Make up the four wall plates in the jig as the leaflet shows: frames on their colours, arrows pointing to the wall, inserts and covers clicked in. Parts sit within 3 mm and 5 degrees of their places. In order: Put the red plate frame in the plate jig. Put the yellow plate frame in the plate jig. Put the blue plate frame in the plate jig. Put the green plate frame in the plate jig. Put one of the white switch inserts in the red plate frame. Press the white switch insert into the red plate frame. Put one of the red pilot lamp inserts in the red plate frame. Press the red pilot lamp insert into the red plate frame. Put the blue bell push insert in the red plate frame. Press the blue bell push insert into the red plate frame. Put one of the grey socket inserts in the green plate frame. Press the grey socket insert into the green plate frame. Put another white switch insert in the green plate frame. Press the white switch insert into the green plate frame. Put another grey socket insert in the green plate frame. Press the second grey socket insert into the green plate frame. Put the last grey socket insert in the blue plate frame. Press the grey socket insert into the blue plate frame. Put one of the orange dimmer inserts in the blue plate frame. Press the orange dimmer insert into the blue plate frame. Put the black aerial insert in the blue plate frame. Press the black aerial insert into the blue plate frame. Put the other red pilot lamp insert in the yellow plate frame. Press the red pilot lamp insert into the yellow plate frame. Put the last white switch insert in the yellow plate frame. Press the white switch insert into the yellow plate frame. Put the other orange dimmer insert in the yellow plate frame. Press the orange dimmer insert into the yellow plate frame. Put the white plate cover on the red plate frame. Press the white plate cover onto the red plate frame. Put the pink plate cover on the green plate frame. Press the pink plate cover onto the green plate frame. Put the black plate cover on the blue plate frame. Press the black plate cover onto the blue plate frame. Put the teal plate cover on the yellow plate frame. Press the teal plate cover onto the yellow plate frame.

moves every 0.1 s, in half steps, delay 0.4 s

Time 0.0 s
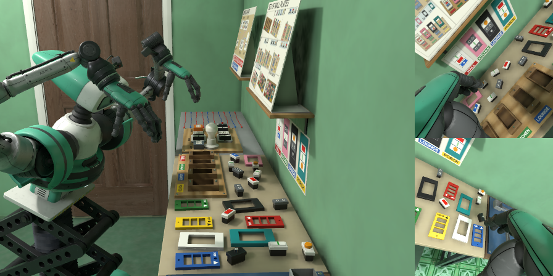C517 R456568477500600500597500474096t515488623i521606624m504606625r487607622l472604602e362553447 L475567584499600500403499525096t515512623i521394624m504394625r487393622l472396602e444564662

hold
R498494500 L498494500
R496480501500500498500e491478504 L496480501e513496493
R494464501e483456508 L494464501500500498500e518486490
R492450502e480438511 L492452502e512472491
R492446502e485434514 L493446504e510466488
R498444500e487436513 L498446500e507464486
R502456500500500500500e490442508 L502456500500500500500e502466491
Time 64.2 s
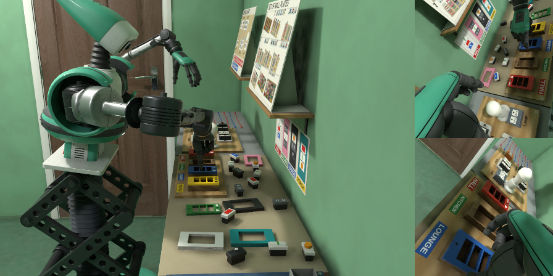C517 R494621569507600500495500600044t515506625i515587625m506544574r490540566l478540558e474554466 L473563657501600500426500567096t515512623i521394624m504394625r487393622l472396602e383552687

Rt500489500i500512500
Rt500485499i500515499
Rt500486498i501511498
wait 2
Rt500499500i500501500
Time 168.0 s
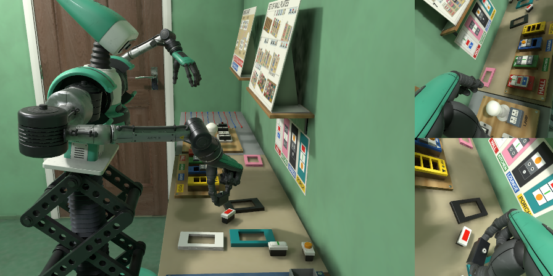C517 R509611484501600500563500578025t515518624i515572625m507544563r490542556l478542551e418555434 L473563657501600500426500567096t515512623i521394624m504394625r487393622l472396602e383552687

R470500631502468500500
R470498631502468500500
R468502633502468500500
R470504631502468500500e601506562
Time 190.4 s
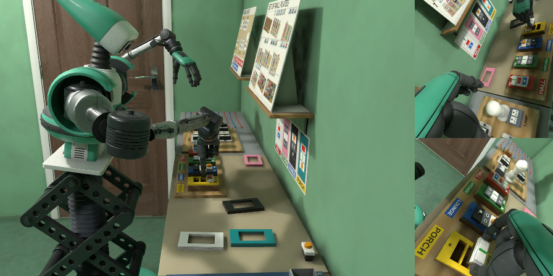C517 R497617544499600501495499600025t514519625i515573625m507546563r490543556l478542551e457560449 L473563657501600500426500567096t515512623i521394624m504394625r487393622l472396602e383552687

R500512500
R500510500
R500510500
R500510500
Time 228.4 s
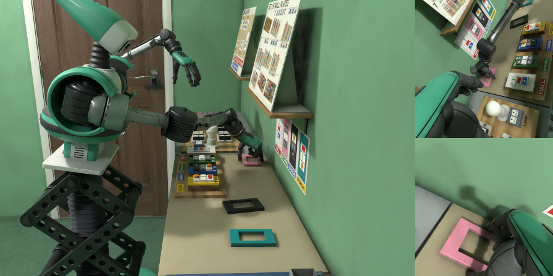C517 R545635615500598520600501498050t516505625i515596627m506544568r490540560l479540554e479576531 L473563657501600500426500567096t515512623i521394624m504394625r487393622l472396602e383552687

Rr500501499
Rt500506500i500497500r500501499
Ri500496501r500501499
R502500500500500500500t500506500
Ri500496500
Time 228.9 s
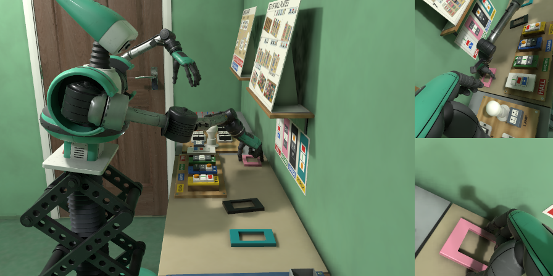C517 R545635615500598520600501498049t516505625i515595627m506545564r490541558l478541553e479576531 L473563657501600500426500567096t515512623i521394624m504394625r487393622l472396602e383552687

Rt500504500i500496500
Rt500504500i500496500
Rt500505500i500495500
R500500500
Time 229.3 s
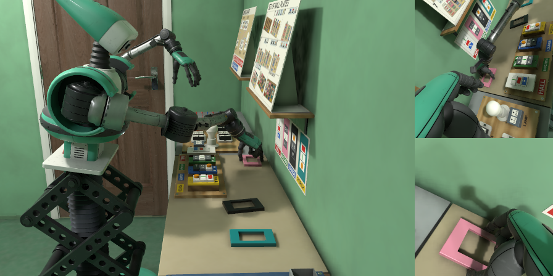C517 R545635615500598520600501498044t516510625i515593627m506545564r490542557l478541552e479576531 L473563657501600500426500567096t515512623i521394624m504394625r487393622l472396602e383552687

hold
Rt500506499i500495500
hold
Rt500504500i500496501
Rt500501500i500499500
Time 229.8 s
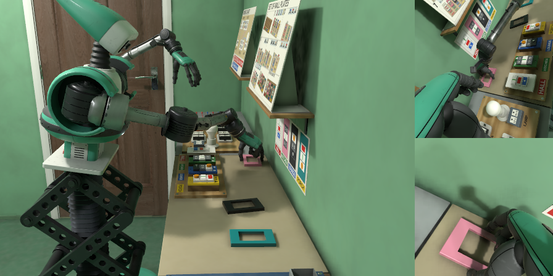C517 R545635615500598520600501498043t516510625i515592626m506545564r490542557l478541552e479576531 L473563657501600500426500567096t515512623i521394624m504394625r487393622l472396602e383552687

Rt500499500i500501500
Rt500498500
Rt500497500i500502500
Rt500497500i500502500
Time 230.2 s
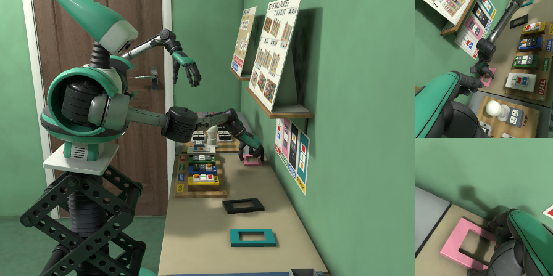C517 R545635615500598520600501498043t516510624i515592626m506545564r490542557l478541552e479576531 L473563657501600500426500567096t515512623i521394624m504394625r487393622l472396602e383552687

Rt500492501i500506500m500500502r500500501l500499501
Rt500484500i500509499m500499505r500499502
Rt499484499i500508498m500499507r500498506l501497503
Rm500500506l501498503
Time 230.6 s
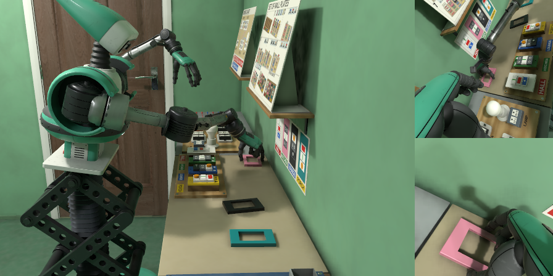C517 R545635615500598520600501498046t516508624i515595626m506545564r490542557l478541552e479576531 L473563657501600500426500567096t515512623i521394624m504394625r487393622l472396602e383552687

Rt500496499m500500504r500500504l500499505
Rm500500503r500501503
Rr500500502
R498498500t500499500r500500502l500500501
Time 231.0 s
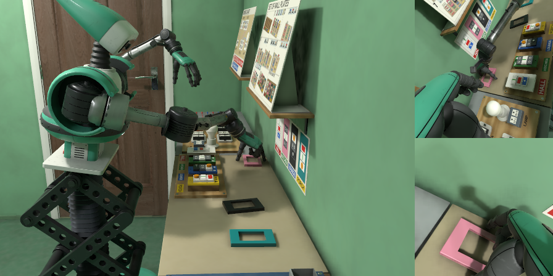C517 R545635615500598520600501498067t515491624i515604624m506544570r490540561l479539555e479576531 L473563657501600500426500567096t515512623i521394624m504394625r487393622l472396602e383552687

R498496498
R498486498
R498476498
R500476500
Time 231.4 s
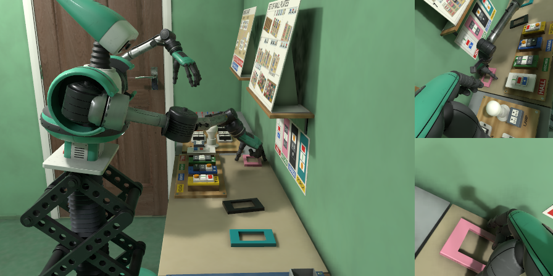C517 R545635615500598520600501498070t515489623i515605624m506544574r490540565l478539559e479576531 L473563657501600500426500567096t515512623i521394624m504394625r487393622l472396602e383552687

R500484500
R500492500
hold
hold
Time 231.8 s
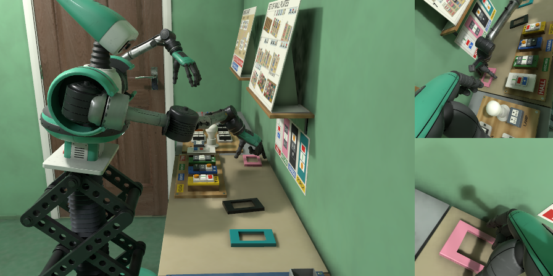C517 R545632615500598520600500498071t515489623i515605624m506544574r490541566l478539559e480575530 L473563657501600500426500567096t515512623i521394624m504394625r487393622l472396602e383552687

R502500498t500504501i500498501
R504500498500500498500t500506501i500492501
R508498500t500507501i500489501
R510498500500502500500i500493500
R508496500
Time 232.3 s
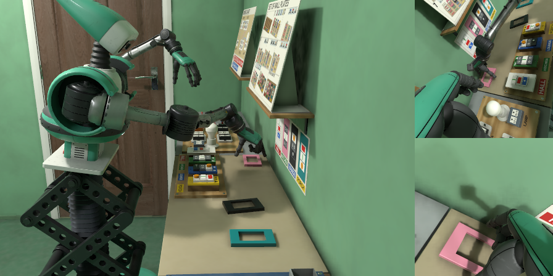C517 R545630615500598520600501498071t515489623i515605624m506544574r490541566l478539559e480575530 L473563657501600500426500567096t515512623i521394624m504394625r487393622l472396602e383552687

R506498500
R502498500
Rt500501499
Rt499500500i500498501
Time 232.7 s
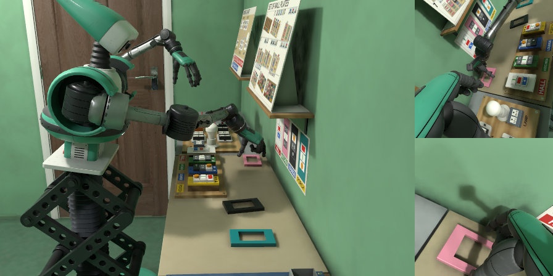C517 R546630615500598520600500497059t515495624i515594625m506544574r490541566l478539559e480574531 L473563657501600500426500567096t515512623i521394624m504394625r487393622l472396602e383552687

Rt500502500i500500501
hold
hold
hold
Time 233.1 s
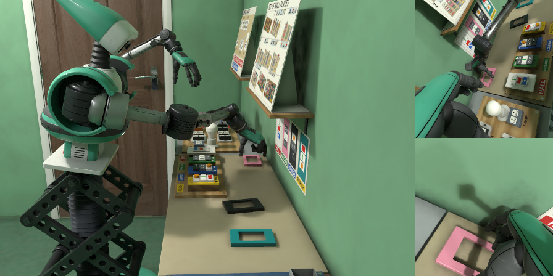C517 R547630615500598520600500497057t515497625i515594625m506544574r490541566l478539559e480574532 L473563657501600500426500567096t515512623i521394624m504394625r487393622l472396602e383552687

R500504500
R500508500
R498512500
R498512500
R498512500
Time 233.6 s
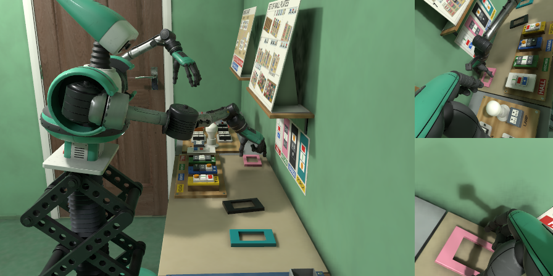C517 R547630615500598520600500497055t515499625i515594626m506544574r490541566l478539559e480574532 L473563657501600500426500567096t515512623i521394624m504394625r487393622l472396602e383552687

R500512500
R500512500
R500512500
R500512500
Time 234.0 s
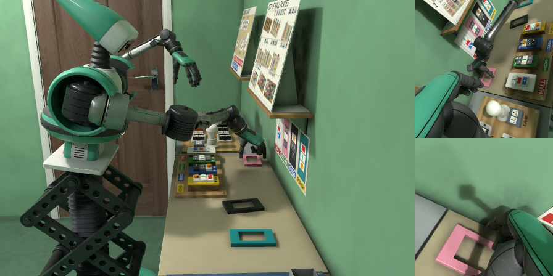C517 R547632615500598520600500497055t515499625i515594626m506544574r490541566l478539559e479575532 L473563657501600500426500567096t515512623i521394624m504394625r487393622l472396602e383552687

R500510500
R500500500i500501500
Rt500505501i500496501m500500499r500500499l501501499
Rt500507501i500494501m500500497r500500497l501501497
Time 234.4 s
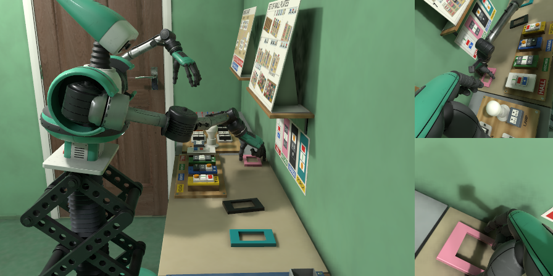C517 R547634615500598520600500497055t515499625i515594626m506544574r490541566l478539559e479576533 L473563657501600500426500567096t515512623i521394624m504394625r487393622l472396602e383552687

hold
R498500498m500500497r500500497l500500498
Rm500500497r500500497l500500498
Rm500500497l500500498
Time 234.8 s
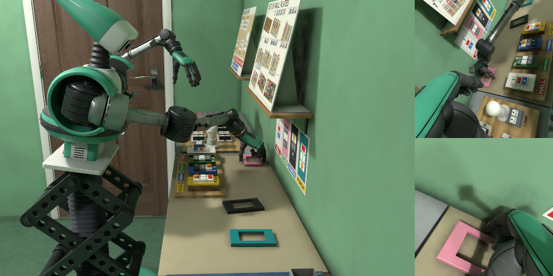C517 R547635615501598520600500497054t515500625i515594626m506544574r490541566l479539559e478577533 L473563657501600500426500567096t515512623i521394624m504394625r487393622l472396602e383552687

Rm500500497r499500497l500501498
Rm500500497l500501498
Rm500500497r500501498
Rr500501498l500501499
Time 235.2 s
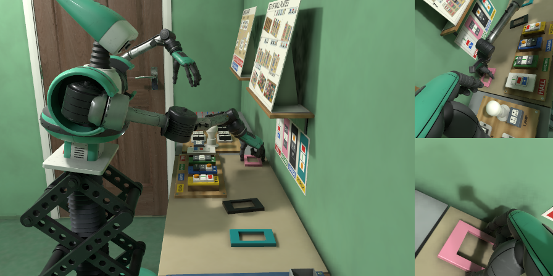C517 R547635615501598520600500497047t516505626i515590627m506544570r491541562l479540556e479577533 L473563657501600500426500567096t515512623i521394624m504394625r487393622l472396602e383552687

Rm500501498l500501499
Rr500501499
hold
hold
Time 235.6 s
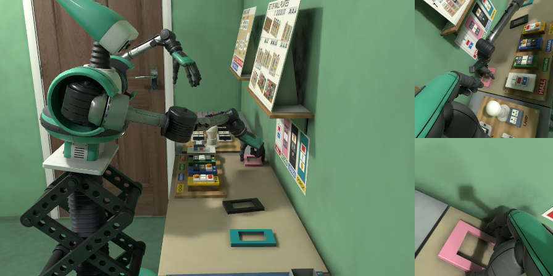C517 R547635615501598520600500497047t516505626i515590627m506544566r490541559l478541553e479577533 L473563657501600500426500567096t515512623i521394624m504394625r487393622l472396602e383552687

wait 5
Rt499507500i500493500m500500501
Rt500515500i501485500
R502498500i501487500m500500499r500501499
R502494500t500509500i500491500l500500499
R500486500t500505500i500496500
R500476500500498500500t500502500i500498500m500500499
R500472500t500500499i500500499m500500501l501500500
R498478500t500499500i500501500r500499501l501499501
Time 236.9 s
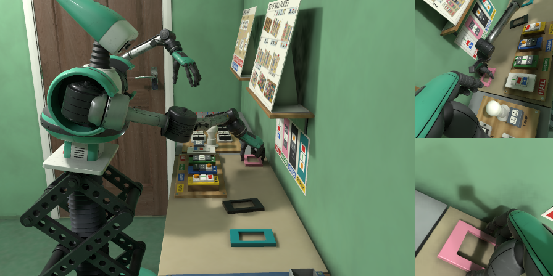C517 R547635615500598520600500497044t515507626i516587627m506545564r490543557l478542552e479576533 L473563657501600500426500567096t515512623i521394624m504394625r487393622l472396602e383552687

R498488500t500499500i500501500m500499503r500499502l501499502
Rt500501500i500499500m500499504r500499503l500499503
R500498500t500497500i500502500m500499504r500499503l500499503
Rt500494499i500505499m500500506r500499504l500499504
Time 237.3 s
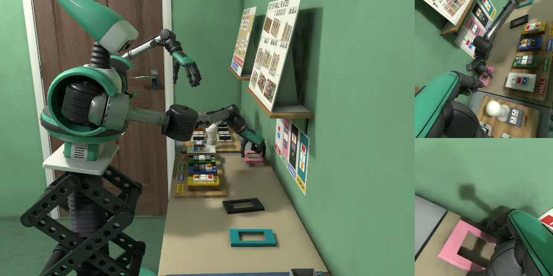C517 R547630615500598520600500498046t515506625i515589626m506545564r490543557l478541551e479575532 L473563657501600500426500567096t515512623i521394624m504394625r487393622l472396602e383552687

Rm500500506
Rm500500505l500500503
Rr500500502
Rl500500502
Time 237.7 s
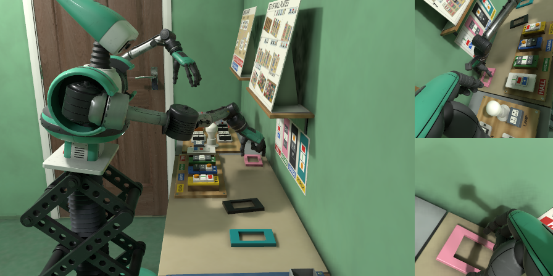C517 R547629615500598520600500498048t515504625i515590626m506544568r490541560l478540555e480575531 L473563657501600500426500567096t515512623i521394624m504394625r487393622l472396602e383552687

R502500500r500500502
R506502500r500500502l501500501
R506506502
R502508500r500499501
R500510500
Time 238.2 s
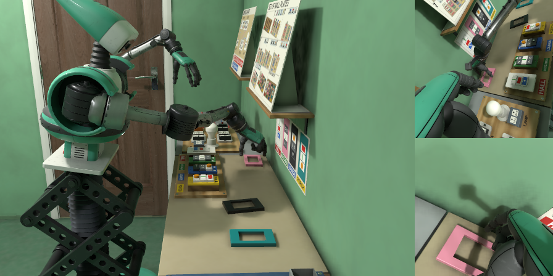C517 R547629615500598520600500498054t515500624i515594625m506543574r490541564l478540558e480574531 L473563657501600500426500567096t515512623i521394624m504394625r487393622l472396602e383552687

R500512498
R500512500
R500512500
R500510500
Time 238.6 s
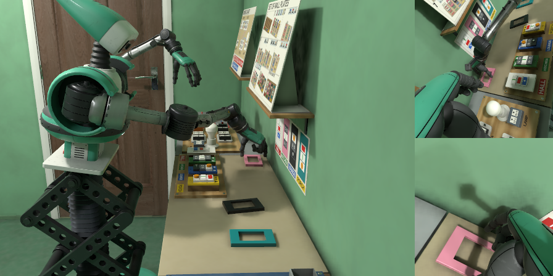C517 R548630615500598520600500498054t515500624i515594625m506544574r490541566l479539560e479575533 L473563657501600500426500567096t515512623i521394624m504394625r487393622l472396602e383552687

R498508500
R500506500
R500504500
hold
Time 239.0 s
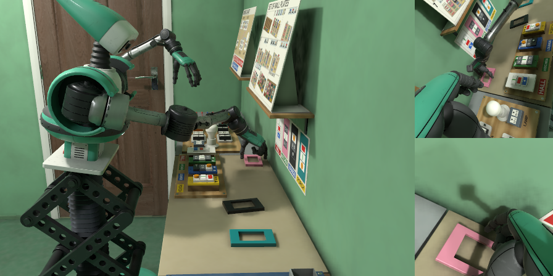C517 R548633615500598520600500498054t515500624i515594625m506544574r490540566l479539560e479576533 L473563657501600500426500567096t515512623i521394624m504394625r487393622l472396602e383552687

R500500500500500502500
hold
R500498500500500500500
hold
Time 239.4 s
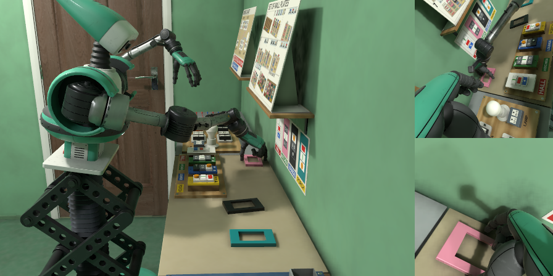C517 R548634615500598520600500498054t515500624i515594625m506544574r490540566l479539560e478577533 L473563657501600500426500567096t515512623i521394624m504394625r487393622l472396602e383552687

Rt500502500i500498500
Rt500506500i500494500
Ri500494500
Rt500506500i500494500
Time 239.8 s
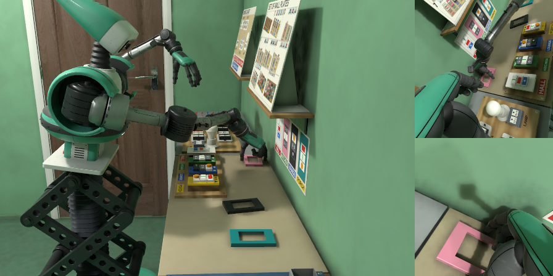C517 R548634615500598520600501498054t515500624i515594625m506544574r490540566l479539560e478576534 L473563657501600500426500567096t515512623i521394624m504394625r487393622l472396602e383552687

Rt500505500i500494500
Rt500502500i500497500
R498500500t500506500i500494500m500500498r500501498l500500499
Rt500508500i500492500m500500497r500500497l500500497
Rt500509500i500491500m500500497
Rt500509500m500500497r500500497l501500497
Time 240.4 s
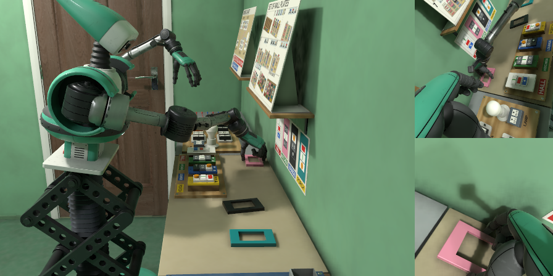C517 R548634615500598520600501498045t515505624i515587625m506544574r490540566l479539560e478576534 L473563657501600500426500567096t515512623i521394624m504394625r487393622l472396602e383552687

Rm500500497r500500497
Ri501492500m500500497l500500498
Rm500500497r499500497l500500498
hold
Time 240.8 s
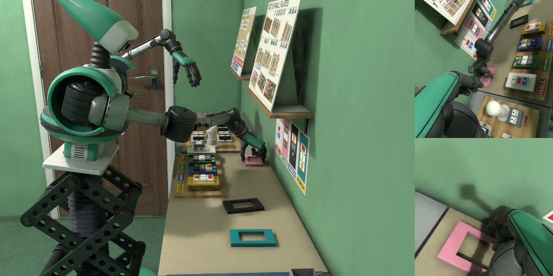C517 R548635615500598520600501498044t515506624i515587625m506544571r491540563l479539557e478577534 L473563657501600500426500567096t515512623i521394624m504394625r487393622l472396602e383552687

R500494500m500500497r500501498l500501498
R500488500
R496474498500498500500
R492462496500492500500m500501499r499501499l500501499
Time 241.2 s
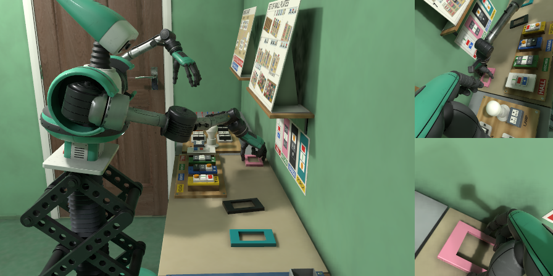C517 R548635615500598520600501498044t515506624i515587625m506544567r490540560l479540554e478577534 L473563657501600500426500567096t515512623i521394624m504394625r487393622l472396602e383552687

R476446489500478498500e524480449
R459438482498462496500e529474421
R435438471498442496500e526478397
R414446462498424496500e517486385
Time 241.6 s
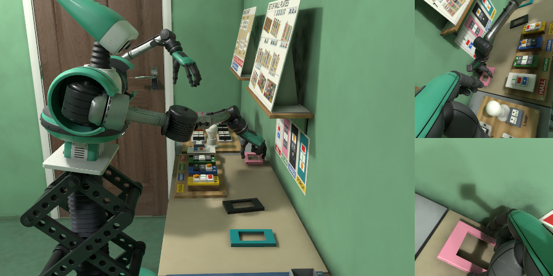C517 R547631615499598520600501499044t515506624i515587625m506544565r490541558l479541553e479576533 L473564657501600500426500567096t515512623i521394624m504394625r487393622l472396602e383552687

R402458456500414494500e505492382
R396474456500408492500e497498394
R396488456502406492500e490504407
R396496456502406494500
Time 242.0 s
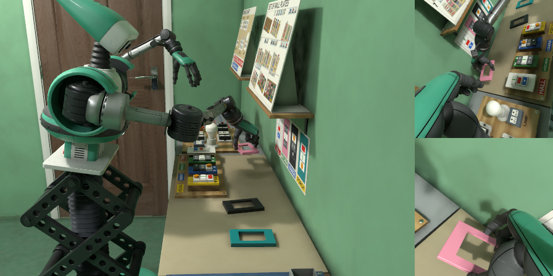C517 R539621612497598518597499524045t515506624i515587625m506545564r490541557l478541552e484572518 L473564657501600500426500567096t515512623i521394624m504394625r487393622l472396602e383552687

R402502458504410494500
R408506460506416496500
R423512469506432498500
R443516478504448500500
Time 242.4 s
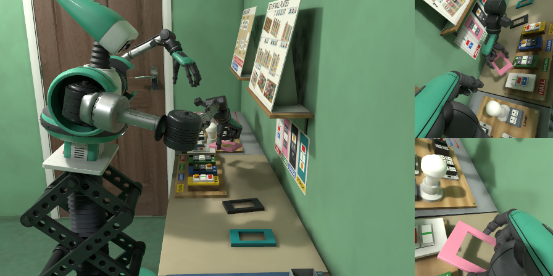C517 R516615602492599513557494582045t515506624i515587625m506545564r490541557l478541552e484571495 L473564657501600500426500567096t515512623i521394624m504394625r487393622l472396602e383552687

R465516486502468500500
R484510493500484500500
R494506498
R498502500
